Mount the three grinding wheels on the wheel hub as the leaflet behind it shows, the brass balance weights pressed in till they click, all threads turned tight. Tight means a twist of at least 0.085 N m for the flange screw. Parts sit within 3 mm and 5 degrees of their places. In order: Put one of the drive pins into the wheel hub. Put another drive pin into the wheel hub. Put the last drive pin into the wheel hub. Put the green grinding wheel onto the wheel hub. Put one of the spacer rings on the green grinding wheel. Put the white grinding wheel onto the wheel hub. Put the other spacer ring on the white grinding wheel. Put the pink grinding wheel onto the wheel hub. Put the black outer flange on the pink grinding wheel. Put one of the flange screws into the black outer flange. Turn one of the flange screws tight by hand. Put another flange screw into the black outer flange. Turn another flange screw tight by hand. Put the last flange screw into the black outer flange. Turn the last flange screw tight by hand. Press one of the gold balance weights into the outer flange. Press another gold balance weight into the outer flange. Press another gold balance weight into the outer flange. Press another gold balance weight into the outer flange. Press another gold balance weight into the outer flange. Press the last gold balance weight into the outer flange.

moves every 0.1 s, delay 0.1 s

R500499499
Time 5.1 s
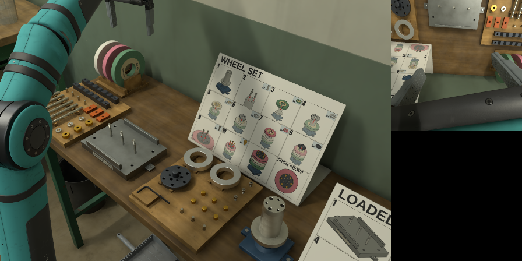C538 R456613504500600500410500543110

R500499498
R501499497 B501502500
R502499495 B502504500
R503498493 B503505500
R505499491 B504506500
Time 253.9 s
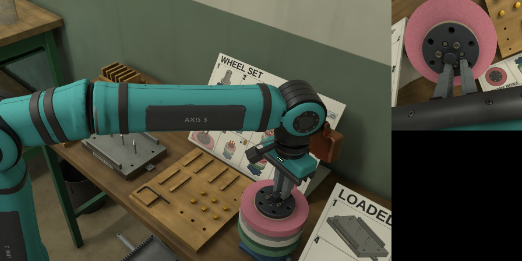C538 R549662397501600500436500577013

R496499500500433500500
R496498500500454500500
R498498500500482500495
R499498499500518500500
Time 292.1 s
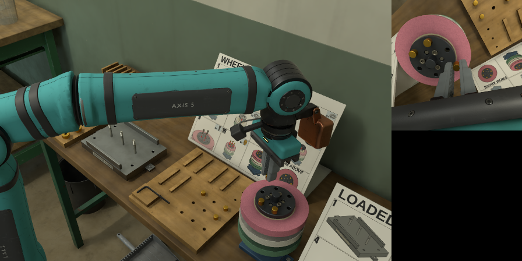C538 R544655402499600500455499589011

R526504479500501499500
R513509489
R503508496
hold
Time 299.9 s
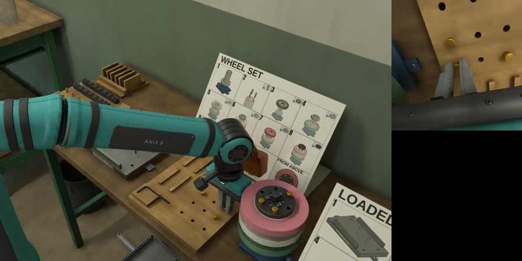C538 R521700418500600500426500567011

R499483499500499500500
R499472500500498500500
R499459500500495500500
R499443500500491500500
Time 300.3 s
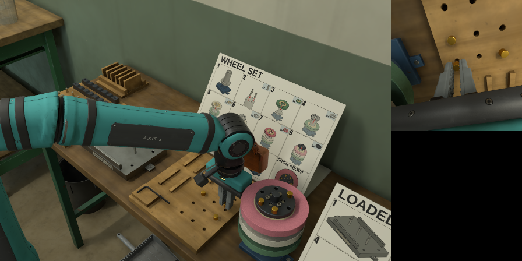C538 R521696418499600500425500566011

R500430499500487500500
R503422496500483500500
R511423491500480500500
R524430483500479500500
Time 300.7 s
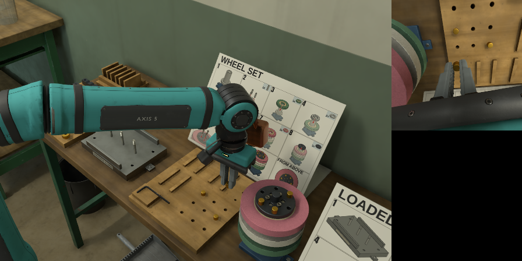C538 R522674418500600500416500554011

R538442475500479500500
R551459466500481500500
R556475462499483500500
R552489464499487500500
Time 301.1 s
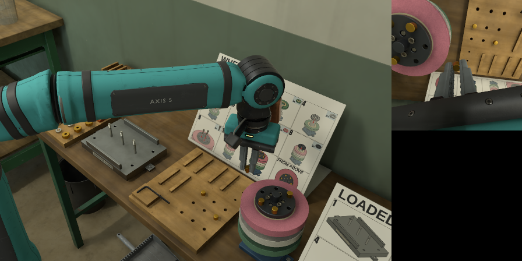C538 R534656410500600501406500534011

R541499471499491500500
R524506482
R511509491
R502507497500499499500
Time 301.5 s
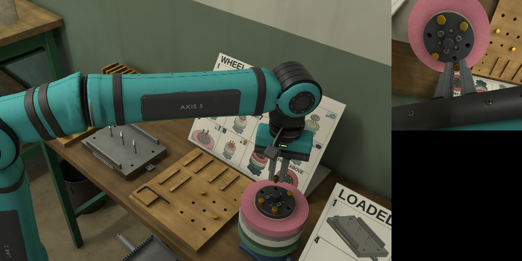C538 R546656402499600500403499525011

hold
hold
hold
R499501499
R500503500500500501500
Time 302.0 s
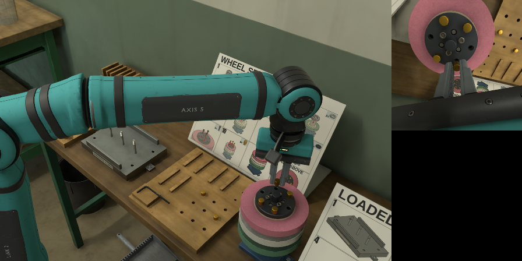C538 R547657401500600500403500524011

R500505500
R500507500
R499508499
R498509499
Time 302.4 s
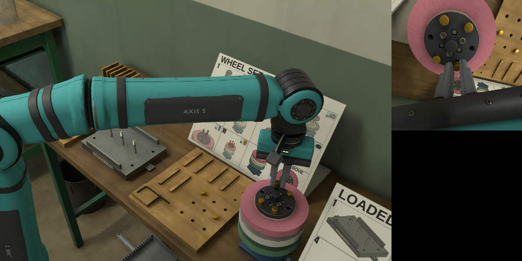C538 R547659402499600500403499524011

R498510499
R499510500
R499508500
hold
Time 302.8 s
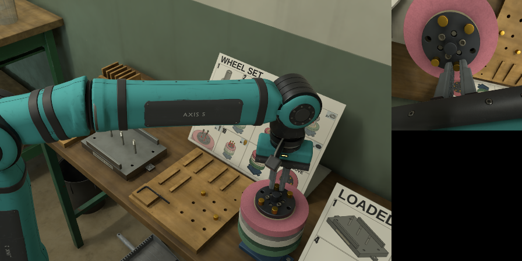C538 R547661402499600500403499524011

R499505499500500501500
R499502499
R499501499
R499499499
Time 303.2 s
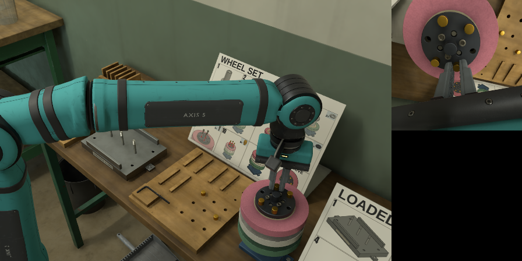C538 R547662402499600500403499524011

R499498499
R499497499
hold
hold
R498498499
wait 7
R499498499500500500510
R499498499500500500507
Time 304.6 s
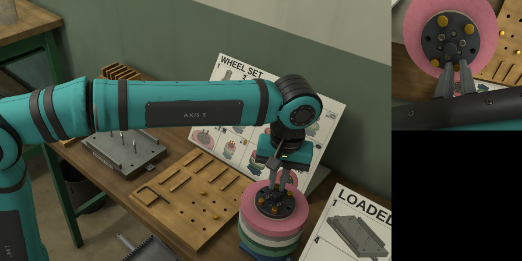C538 R547662402499600500403499524011

R499499500
R499499500
R499498500
R498492500
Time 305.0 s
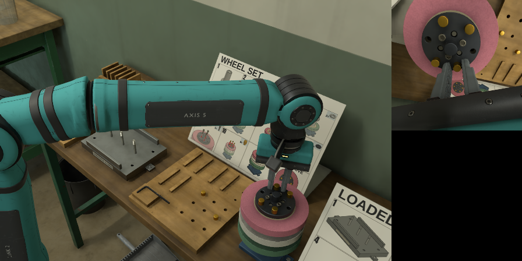C538 R547662401499600500403499524018

R497484501
R489479506
R478479515500499500506
R462485526500497500500
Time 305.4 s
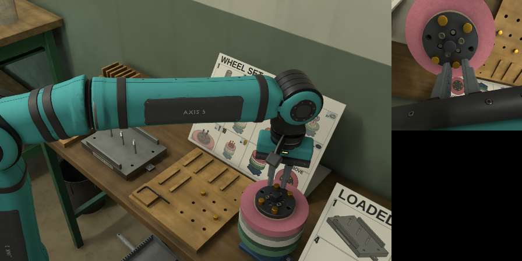C538 R546658402499600500403499524018

R449494537500496499500
R441505543500495499500
R437514545500494499500
R439525543500493500500
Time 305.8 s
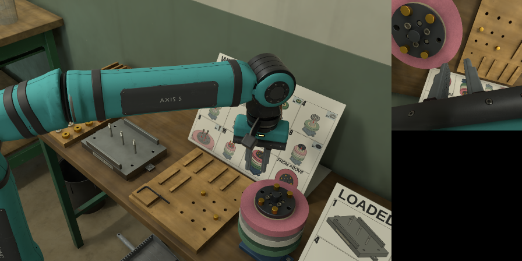C538 R533656412499600500402499521024

R443536541501493500500
R450548536501494500500
R458559530501494500500
R468566522501494500500
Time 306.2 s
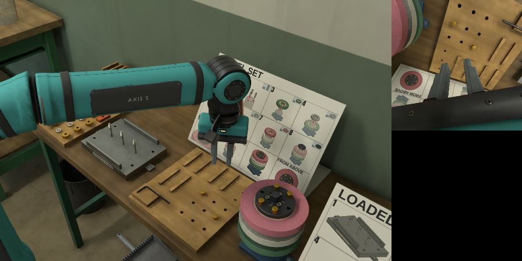C538 R515666425500600499401500513024

R479571515501495500500
R487563508
R493550503501498500500
R496532501
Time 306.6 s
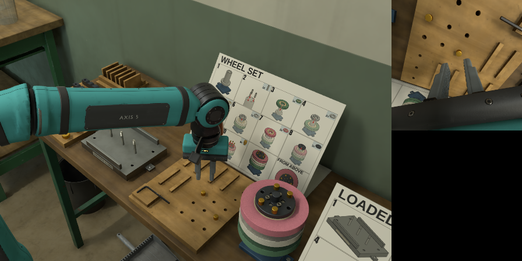C538 R507687432500600500400500508024

hold
hold
hold
hold
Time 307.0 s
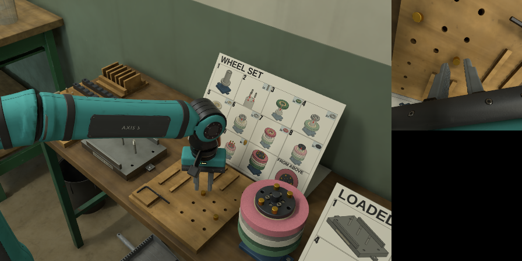C538 R506696432500600500400500507024

R500504499
R500508499
R500512499
R499512499
R499508499
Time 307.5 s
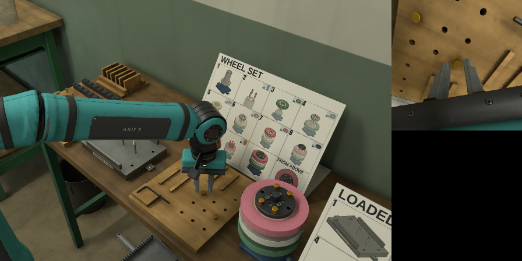C538 R506698432500600500400500507024

hold
hold
hold
R499499499500500500476
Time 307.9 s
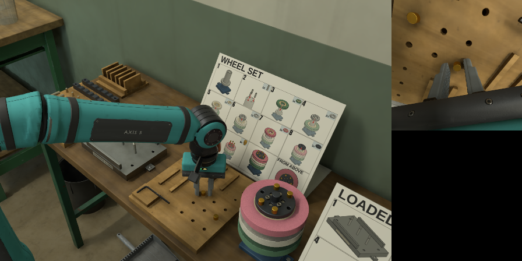C538 R506700432500600500400500507024

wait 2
R499499500
R499498500
R499493500
R499487499
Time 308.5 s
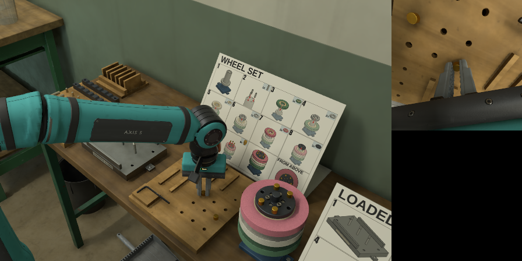C538 R506700432500600500400500507011

R499477499
R500468498
R502453496
R506441493
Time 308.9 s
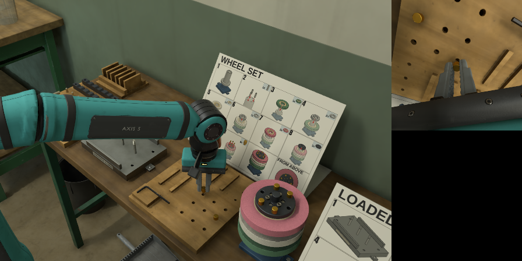C538 R506695432500600500400500507011

R512432487
R518430481
R525435472
R532442465499500500500
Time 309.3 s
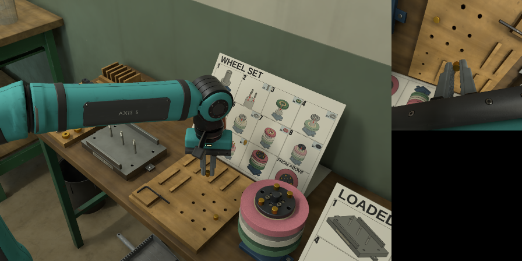C538 R510675428500600501400500507011

R540453458
R545463453
R549473448
R549482447
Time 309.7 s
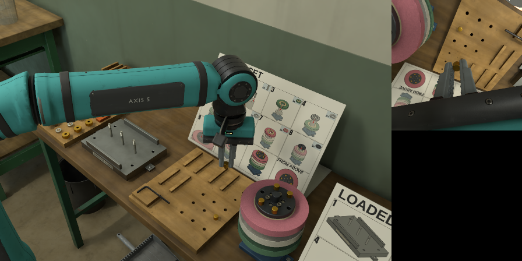C538 R521659417500600501400500507011

R544490453
R535497463
R521504476
R510508488
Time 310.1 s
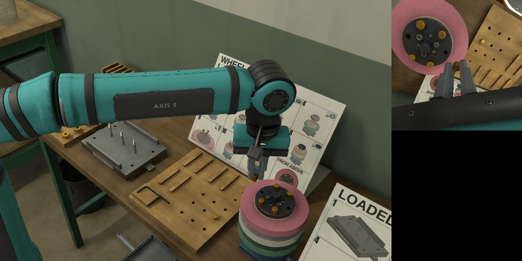C538 R534655403499600500400499507011

R502508495
hold
hold
hold
